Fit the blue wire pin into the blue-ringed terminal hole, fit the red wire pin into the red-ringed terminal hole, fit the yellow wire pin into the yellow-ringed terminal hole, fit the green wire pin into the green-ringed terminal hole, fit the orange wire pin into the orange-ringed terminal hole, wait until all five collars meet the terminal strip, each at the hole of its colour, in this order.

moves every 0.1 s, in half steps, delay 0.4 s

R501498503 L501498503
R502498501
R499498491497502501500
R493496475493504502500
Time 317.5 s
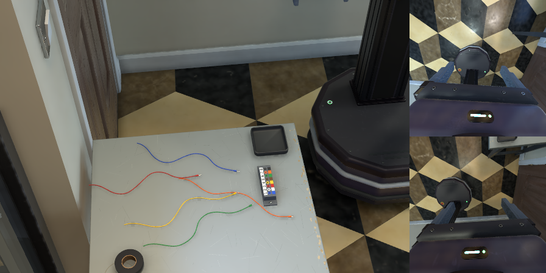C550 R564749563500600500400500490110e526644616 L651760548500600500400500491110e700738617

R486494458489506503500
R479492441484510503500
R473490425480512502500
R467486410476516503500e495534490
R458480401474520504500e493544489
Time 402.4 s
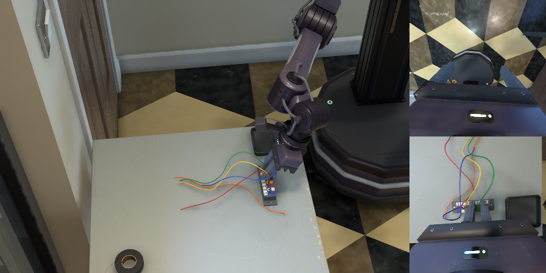C550 R529808479459591496490500600012e563767563 L651826548500600500400500490110e700804617

R514408475499482504500e510452469
R522426448498480506500
R530460425498480506500
R526508422498480506500
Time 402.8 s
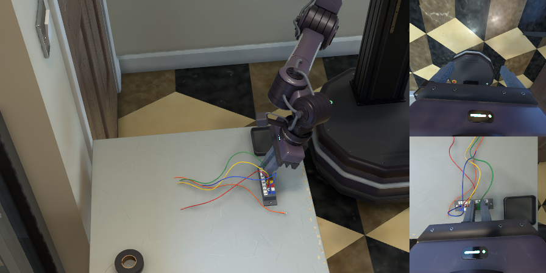C550 R529800478458591494487500599012e565766561 L651826548500600500400500491110e700804617

R521546433498478506500
R512570455498480506500
R507574477496484505500
R505564491496488505500
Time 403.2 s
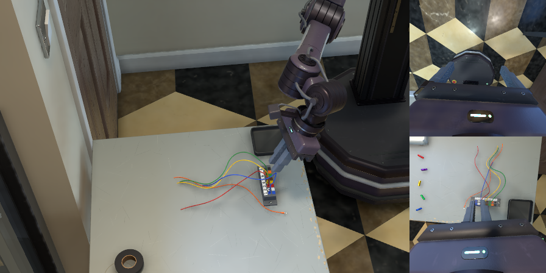C550 R535788464456589487472500596012e566751554 L651826548500600500400500490110e700804617

R503548499497490503500
R504524501
R503506503
R503498503
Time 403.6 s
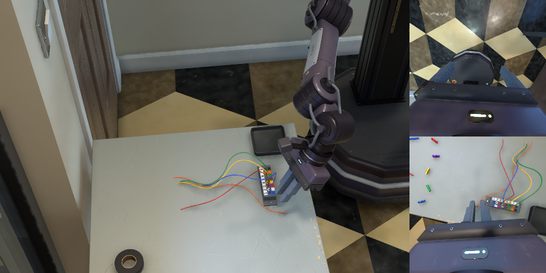C550 R537803455455587481460499591012e568752553 L651826548500600500400500491110e700804617

hold
hold
R503514505500500500507
R503528505
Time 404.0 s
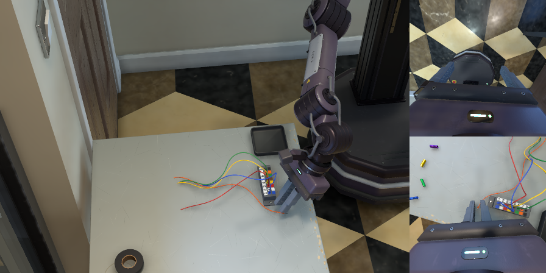C550 R537808455455587478457500590012e568753554 L651826548500600500400500490110e700804617

R503528505
R501518504
R501508504
hold
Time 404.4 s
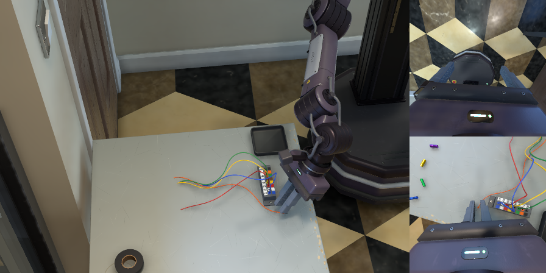C550 R537810455455587478457500590012e569754554 L651826548500600500400500490110e700804617

hold
hold
hold
R501500504500500500497
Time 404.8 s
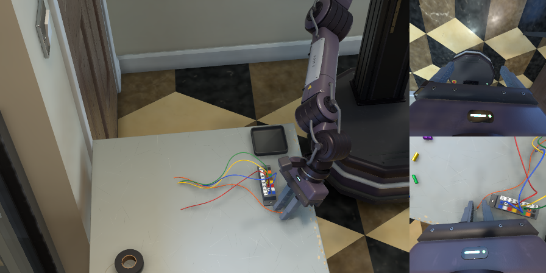C550 R537814455455587478457500590019e569755554 L651826548500600500400500491110e700804617

hold
hold
hold
R501500504500500500497
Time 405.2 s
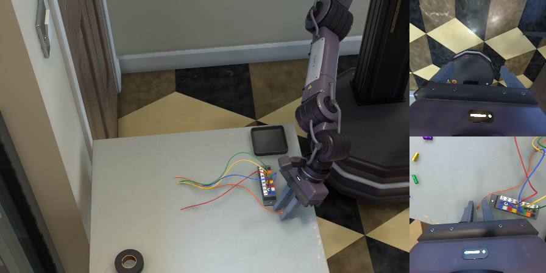C550 R537814455455587478457500590019e569755554 L651826548500600500400500490110e700804617

hold
R501500504500500500497
hold
R501500504500500500497
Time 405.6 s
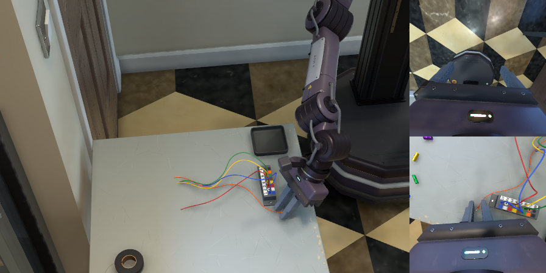C550 R537814455455587478456500590014e569755554 L651826548500600500400500491110e700804617

hold
R503500505500500500497
hold
hold
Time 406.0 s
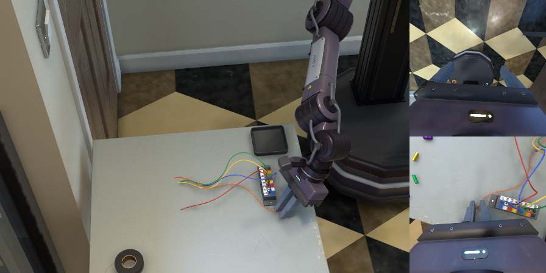C550 R537814455455587478456500590007e569755554 L651826548500600500400500491110e700804617

hold
hold
R501500504500500500506
hold
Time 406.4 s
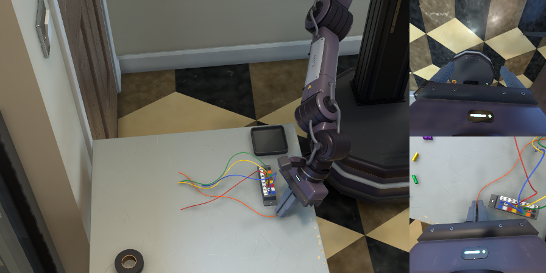C550 R537814455455587478457500590003e569755554 L651826548500600500400500491110e700804617

hold
hold
R503500505
hold
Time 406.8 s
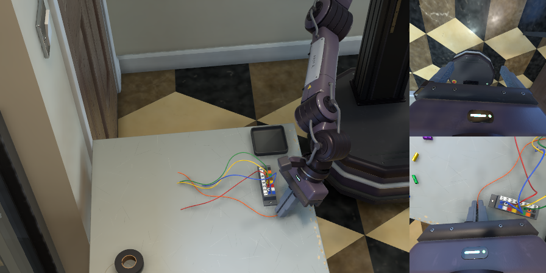C550 R537814455455587478456500590003e569755554 L651826548500600500400500490110e700804617

hold
R492474506499504504500
R479446506498508508500
R461422505497510510500e492468493
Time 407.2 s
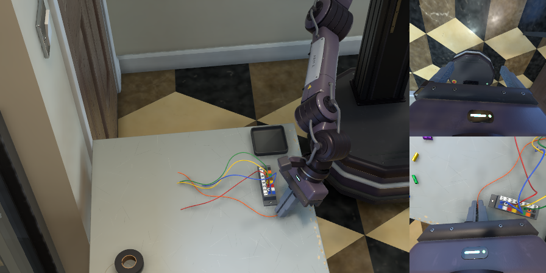C550 R537814455455587478457500590003e569755554 L651826548500600500400500490110e700804617

R447414509496512511500e490460493
R440412519496514513500e481468500
R445422535496514513500
R457442564495516515500
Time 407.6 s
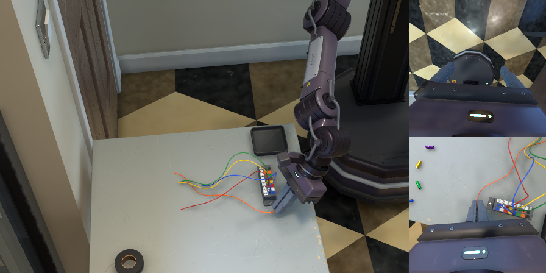C550 R533807455451585479460500592003e567752554 L651826548500600500400500491110e700804617

R471466592497520518500
R482482605497520518500
R489494610497518516500
R492514606497518516500
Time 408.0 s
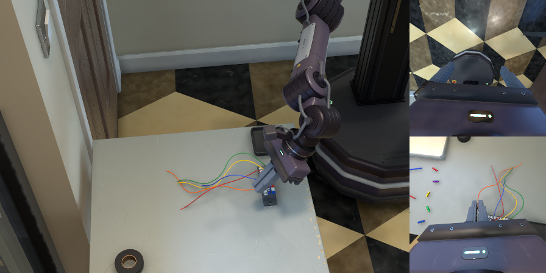C550 R520789460441579482470499595003e559752559 L651826548500600500400500490110e700804617

R496536595497518516500
R500560561499512510500
R504576526
R508570509
